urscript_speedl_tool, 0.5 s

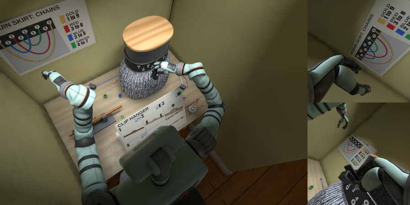R 80 819 541, -56 80 19, -76 -59 26, 7, tips 13 29 104, 17 49 105, 3 48 105. L -341 707 392, -57 79 23, 60 59 -55, 44, tips 12 -11 105, 17 -67 106, 3 -67 105. Base. Camera 1890, 8 91 41, 100 -9 0

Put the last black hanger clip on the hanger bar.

speedl(in_tool([0.139, 0.228, -0.007, -0.14, 0.29, 0.38]), a=5) # right
rq_move(255) # right
set_thumb([0.000, 0.000, 0.000]) # right
set_index([0.000, 0.000, 0.000]) # right
set_middle([0.000, 0.000, 0.000]) # right
speedl(in_tool([0.061, -0.067, -0.123, 0.26, 0.63, 0.32]), a=5) # left
rq_move(105) # left
set_thumb([0.000, 0.004, 0.000]) # left
set_index([0.000, -0.005, 0.000]) # left
set_middle([0.000, -0.005, 0.000]) # left
set_base([0.000, 0.000, 0.000])
